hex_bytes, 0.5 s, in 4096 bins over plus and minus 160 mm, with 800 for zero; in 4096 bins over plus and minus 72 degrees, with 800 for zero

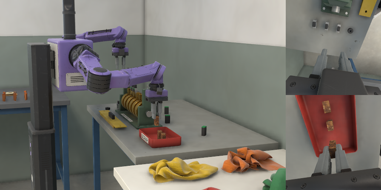R 63 428 1861, 0 100 0, -95 0 -30, 15. L -141 275 2558, 0 100 0, -95 0 -30, 30. Base. Camera 1356, 0 17 98, 100 0 0

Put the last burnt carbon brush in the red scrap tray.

8008009F0800800800DED800800800800800800AF5800800800
